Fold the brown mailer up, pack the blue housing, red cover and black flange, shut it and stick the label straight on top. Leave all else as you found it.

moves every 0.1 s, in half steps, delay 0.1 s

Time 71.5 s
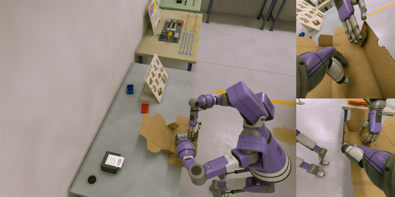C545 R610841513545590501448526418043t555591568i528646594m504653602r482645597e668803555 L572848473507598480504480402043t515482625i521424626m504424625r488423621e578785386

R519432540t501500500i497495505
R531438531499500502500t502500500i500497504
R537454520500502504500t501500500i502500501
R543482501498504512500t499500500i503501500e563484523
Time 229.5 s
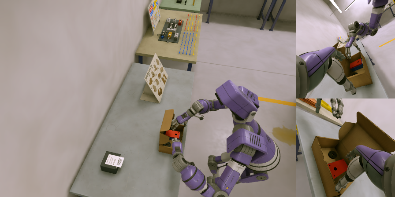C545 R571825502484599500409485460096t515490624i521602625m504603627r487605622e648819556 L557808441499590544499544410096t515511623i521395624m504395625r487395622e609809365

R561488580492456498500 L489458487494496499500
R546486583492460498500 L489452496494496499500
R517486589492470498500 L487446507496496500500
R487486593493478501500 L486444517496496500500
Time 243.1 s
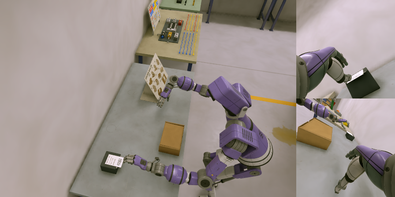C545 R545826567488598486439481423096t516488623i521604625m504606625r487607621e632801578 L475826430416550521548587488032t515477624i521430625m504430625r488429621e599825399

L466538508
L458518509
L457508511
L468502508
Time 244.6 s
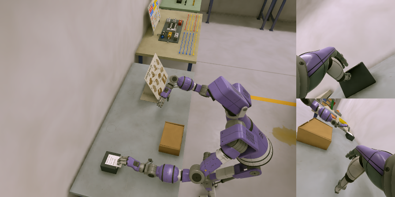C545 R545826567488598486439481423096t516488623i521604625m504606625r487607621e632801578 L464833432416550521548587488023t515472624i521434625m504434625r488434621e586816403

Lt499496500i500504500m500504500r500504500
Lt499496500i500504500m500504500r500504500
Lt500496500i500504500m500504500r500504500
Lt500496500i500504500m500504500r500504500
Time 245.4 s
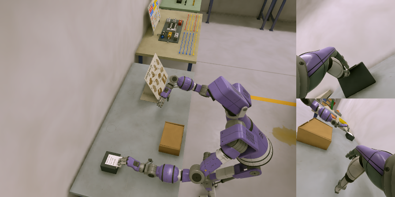C545 R545826567488598486439481423096t516488623i521604625m504606625r487607621e632801578 L464833432416550521548587488003t515463624i521444625m504445625r488444621e586816403

Lt500499500i500502500m500501500r500505500
Lt501494498i500503499m500501499r500505500
Lt501489496i500505498m500502498
Lt501487495i500506497m500504498
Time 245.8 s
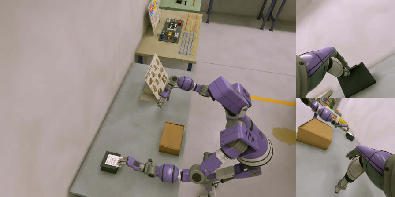C545 R545826567488598486439481423096t516488623i521604625m504606625r487607621e632801578 L464833432416550521548587488001t515462625i521447626m504446626r487449622e586816403

Lr501503499
Lt501488496i499508497m500505498
Lr501504498
hold
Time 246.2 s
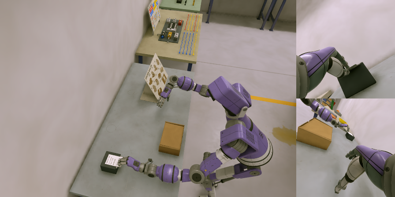C545 R545826567488598486439481423096t516488623i521604625m504606625r487607621e632801578 L464833432415549521548587488000t515460624i521447625m504447625r488449622e586816403

hold
hold
Le498494492
Le495488484
Le494486483
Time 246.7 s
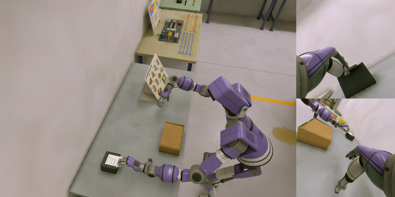C545 R545826567488598486439481423096t516488623i521604625m504606625r487607621e632801578 L464833432415549521548587488000t515460624i521448625m504447625r488449622e586816402

Le494486483
Le492482482
L500502500e491480483
Le489478483
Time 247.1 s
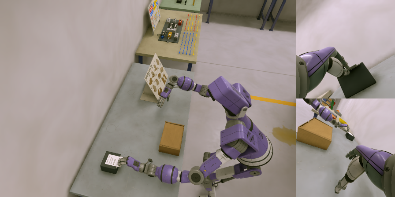C545 R545826567488598486439481423096t516488623i521604625m504606625r487607621e632801578 L464833432415549521548587488000t515460624i521448625m504447625r488449622e583812397

L501500498
L503494499e499492486
L505484498
L508474498
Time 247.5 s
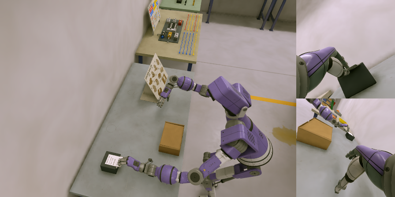C545 R545826567488598486439481423096t516488623i521604625m504606625r487607621e632801578 L464833432416549521548587488000t515460624i521448625m504447625r488449622e582809395

L509468496r500501499
L506460497
L505454498
L507450499e515512497
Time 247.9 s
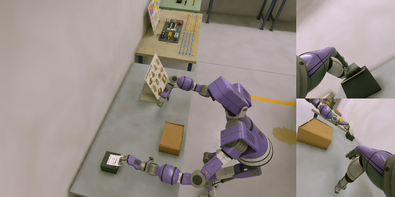C545 R545826567488598486439481423096t516488623i521604625m504606625r487607621e632801578 L465826432416550521548587488000t515459624i521448625m504448625r488452620e585811392

L508442498e509504491
L507432499e499478470
L510432499e492456452
L514436499501500503500e495452451
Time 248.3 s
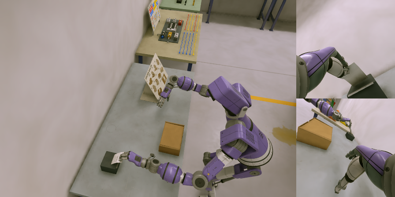C545 R545826567488598486439481423096t516488623i521604625m504606625r487607621e632801578 L467813431416550521548587488000t515459624i521448625m504448625r488452620e587810389

L529446502502500505500e509472459
L553460507504500514500e531508469
L569474511504502521500e548534479
L567484515506502522500e549538491
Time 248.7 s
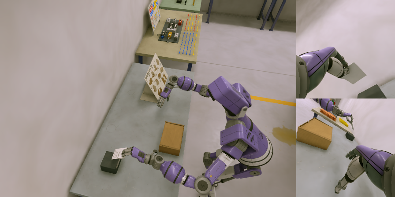C545 R545826567488598486439481423096t516488623i521604625m504606625r487607621e632801578 L474801432413545521544589490000t515459624i521448625m504448625r488452620e589805379

L559488517505500519500e539534499
L556492522505500519500e536532502
L558494528505500516500e532530504
L558494535504500514500e529526505
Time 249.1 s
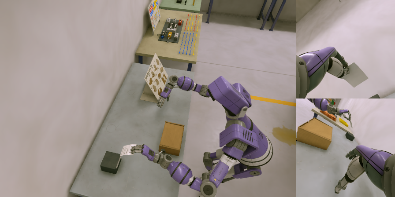C545 R545826567488598486439481423096t516488623i521604625m504606625r487607621e632801578 L487798436408531523530595493000t515459624i521448625m504448625r488452620e599812378

L559498538502500513500
L557500541501502510500
L556502543502502505500
L549502539503500504500
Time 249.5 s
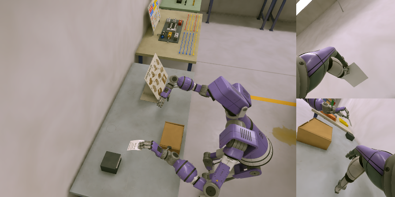C545 R545826567488598486439481423096t516488623i521604625m504606625r487607621e632801578 L500797444405522524521598494000t515459624i521448625m504448625r488452620e605817379

L552506543
L558506548
L565508552498502499500
L556508547499502497500
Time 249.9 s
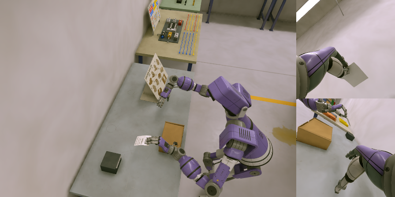C545 R545826567488598486439481423096t516488623i521604625m504606625r487607621e632801578 L512797453405520524520598495000t515459624i521448625m504448625r488452620e609822382

L554508546499500497500
L563510551498500495500
L571512558498502495500
L560510549498502495500
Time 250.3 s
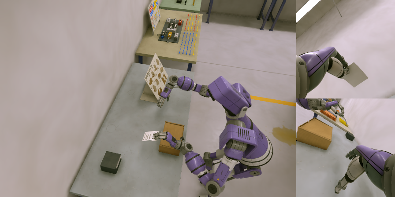C545 R545826567488598486439481423096t516488623i521604625m504606625r487607621e632801578 L526800464406524524523597494000t515459624i521448625m504448625r488452620e614827387

L555510545498500495500
L565512552498500495500
L581516564498500495500t500490497i499508497m501504498r500499501
L585516566497500494500e541526550
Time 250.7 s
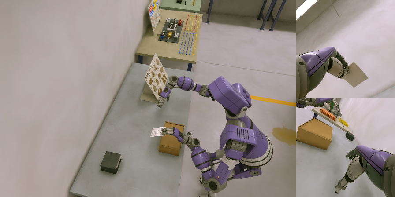C545 R545826567488598486439481423096t516488623i521604625m504606625r487607621e632801578 L540802475407528524527596493000t515459624i521448625m504448625r488452620e620833395

L583516565498502492500e541522550
L575514558499502493500e542518548
L558512544498500495500
L530508524
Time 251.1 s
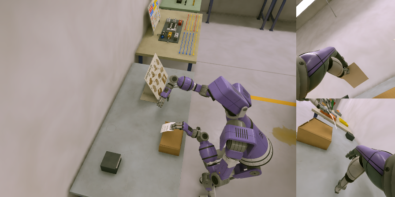C545 R545826567488598486439481423096t516488623i521604625m504606625r487607621e632801578 L558806489409533524532594492000t515459624i520448625m504448625r488451621e630838406

L508502507
hold
L500500500
hold
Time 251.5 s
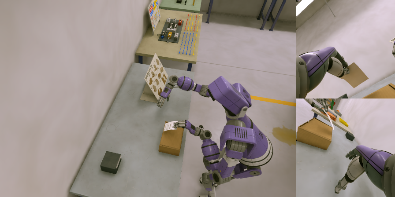C545 R545826567488598486439481423096t516488623i521604625m504606625r487607621e632801578 L562807492409534524533594491000t515459624i520448625m504448625r488451621e632839409

hold
L500502500
L502502501
hold
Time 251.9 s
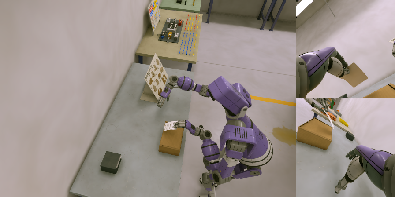C545 R545826567488598486439481423096t516488623i521604625m504606625r487607621e632801578 L562807492409534524533594491000t515459624i520448625m504448625r488451621e632839409

hold
R501496466503494499500t500501500i500499500m500499500r500498500 L501522498
R500492429504488497500t499506501i500494500m500493500r500492500 L503542495
R501492407506486497500t499511501i500490500m500488500r500488500 L503544495
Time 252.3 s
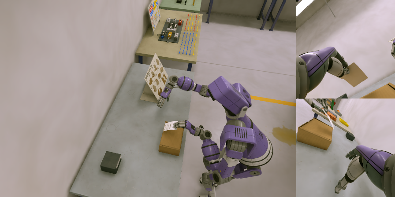C545 R545826564489598486440482422096t516488623i521603625m504606625r487606621e632801578 L562809492409534524533594491000t515459624i520448625m504448625r488451621e633838408

R503490401506484497500t500515501i500491500m500488500r500487500 L502536497
R504488399506482497500t500513500i500490500m500488500r500487500 L504530497501500503500
R502488402506484497500t500512500i500489500m500488500r500487500 L505524498503502504500
R503490401505484496500t500513500i500490500m500488500r500488500 L508524498502500505500
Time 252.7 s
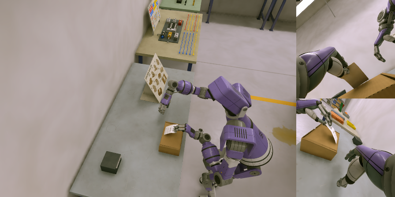C545 R546823540493599491451488414068t515505624i521588626m504589625r487588621e626804572 L563818491409533524532594491000t515459624i520448625m504448625r488451621e634838404

R503490401505482496500t500512500i500489500m500488500r500488500 L510524499502500505500
R502488398506482497500t500510500i500489500m500488500r500495500 L510524499501500507500
R502488398506484497500t500502500i500497500m500498500r500496500 L509522496502500508500
R502490398506484497500t501516497i499491498m500495499r500496500 L514520496
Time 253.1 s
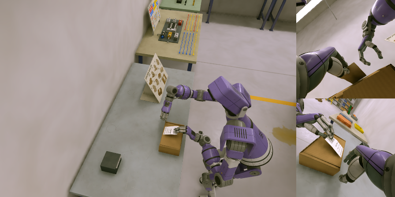C545 R547821522496600494460493408043t515518624i521576626m504576625r487576621e619804567 L565822491407529525528596492000t515459624i520448625m504448625r488451621e634837403

R503490401506484497500t500502500i500497500m500498500 L515516497501500503500
R502490414504486497500t500507499i500493499m500496499r500498500
R502496430504488497500t499495501i500502500m500499500 L503502499
R504520461i500502500
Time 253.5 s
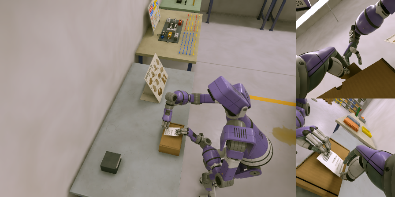C545 R547819501499600499471499404030t515525624i521570625m504572625r487572621e609804557 L567825490407525525525597493000t515459624i520448625m504448625r488451621e635837402

R506544485500498500500t500496501
R505548498
R504538500 L500500500
R503528499
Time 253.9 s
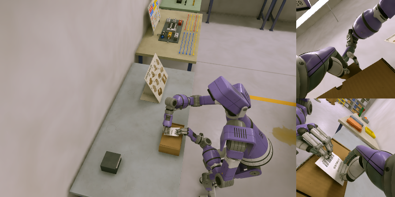C545 R548826495500600500474500403035t515522625i521571625m504571625r487572621e609807554 L567825490407526525525597493000t515459624i520448625m504448625r488451621e635837402

R502520501
R502514501
hold
R500512500
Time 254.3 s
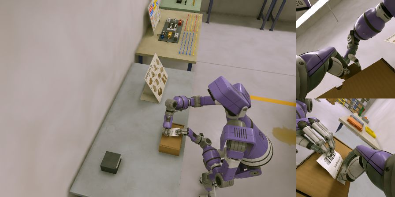C545 R549829495499600500474500403034t515522624i521571625m504571625r487572621e611808554 L567825490407526525525597493000t515459624i520448625m504448625r488451621e635837402

hold
Rm500501501 Lt501492497i500506497m500503498
Lt500497499i500502499m500501499
Lt500501500i500499500m500499500r500499500
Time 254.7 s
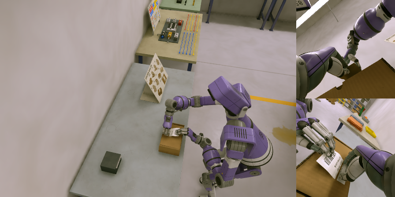C545 R549829495500600500474500403034t515522624i521571625m504571625r487572621e610808554 L567825490407526525525597493000t515459624i520448625m504447625r488451621e635837402

Rt499500500m501501501 Lt500502500i500499500m500499500r500498500
Lt500502500i500498500m500498500r500497500
Lt500503500i500497500m500497500r500497500
Rm500502501 Lt500506500i500494500m500494500r500493500
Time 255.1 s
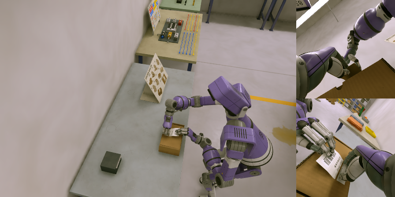C545 R549829495499600500474500403034t516522624i521571625m504571625r487572621e610808554 L567825490407526525525597493000t515461624i521447625m504446625r488449621e635837402

Lt500512500i500490500m500491500r500492500
Lt500512500r500491500
Lt500509499r500493500
Lt500505499
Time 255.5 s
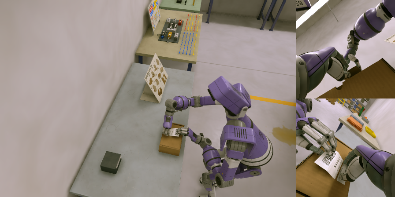C545 R549829495499600500474500403034t515522624i521571625m504571625r487572621e611808554 L568825490407526525525597493019t515471624i521437625m504437625r488440621e635837402

Rt498500500 Lt501503500
Rm500503501 Lt500502501
hold
Lt500501501
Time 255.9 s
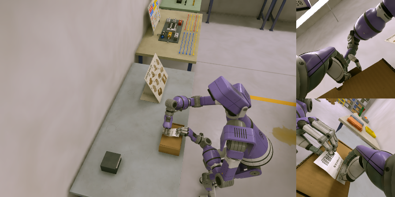C545 R549829495499600500474500403034t515522624i521571625m504571625r487572621e611808554 L567825490407526525525597493023t515474624i521436625m504436625r488436621e635837402

Rm500503502 Lt500500501
hold
Lt500499500
hold
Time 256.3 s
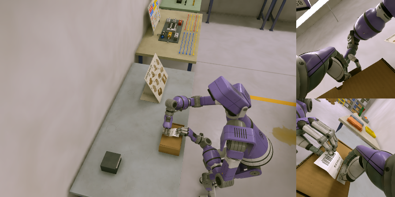C545 R549829495499600500474500403035t515522624i521572625m504571625r487572621e611808554 L568825490407526525525597493023t515474625i521436625m504436625r488436621e635837402

L497500501t501498500
Rm500504501 L496500500
Lt501498500
Rt498501500
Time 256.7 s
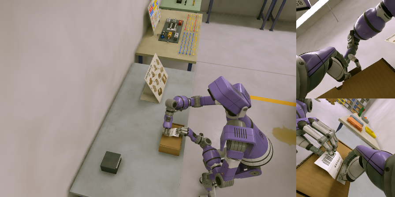C545 R549829495499600500474500403035t515522624i521572625m504571625r487572621e611808554 L567825490407526525525597493022t515472625i521436625m504436625r488436621e635837402

Lt500499500
Rm499504502
L505502498
Rt498500500 L516502495
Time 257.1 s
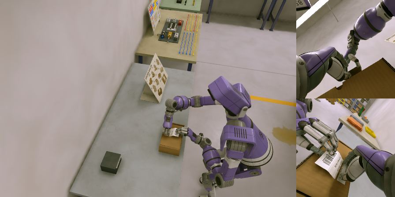C545 R549829495499600500474500403034t515522624i521572625m504571625r487572621e611808554 L567825490407526525525597493020t516471625i521436625m504436625r488436621e635837402

L524500493
L530498491e511498488
L535498490e512496486
Rm500505502 L541492488
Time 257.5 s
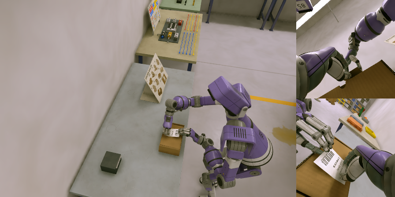C545 R549829495499600500474500403034t515522624i521572625m503571625r487572621e611808554 L572825489407526525525597493020t516471625i521436625m504436625r488436621e637837400

L546486482
Rm501505502 L548484476
R504512500 L536478460
R515512497 L519474437
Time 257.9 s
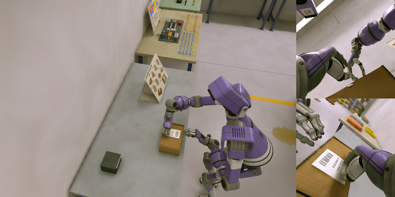C545 R549829495499600500474500403034t515522624i521572625m504571625r487572621e611808554 L582822485407526525525597493020t516471625i521436625m504436625r488436621e643835396

R527512492 L506474428e493464425
R534510492t502499501 L501476428e488460427
R534510492t503499501 L500482447e492468448
R536510493 L500490475e497484477
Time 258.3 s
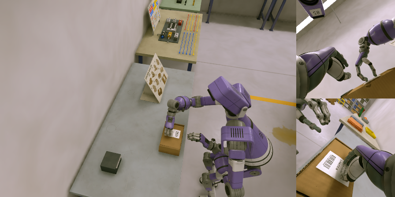C545 R553829494499600500474499404035t512522624i521571625m504573626r487572621e613810555 L585817470407526525525597493020t516471625i521436625m504436625r488436621e643827381

R539512492t504500501m500501501
R539510492t504500500
R537510491m500500501
R537510491
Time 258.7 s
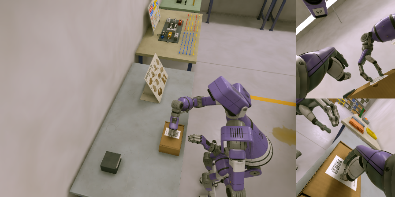C545 R560830492499600500474499403036t514522625i521572625m504574626r487572621e617812557 L585815467407526525525597493020t516471625i521436625m504436625r488436621e643825378

R537510491m501500500
R537508491
R531508494
R515508497
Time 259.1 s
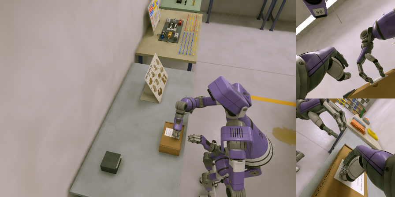C545 R568830490499600500474499403035t515522625i521572625m504572626r487572621e621814558 L585815467407526525525597493020t516471625i521436625m504436625r488436621e643825378

Rt501499500
hold
Rm500501501
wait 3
Rt501500500
Rm499501500
L501502498
hold
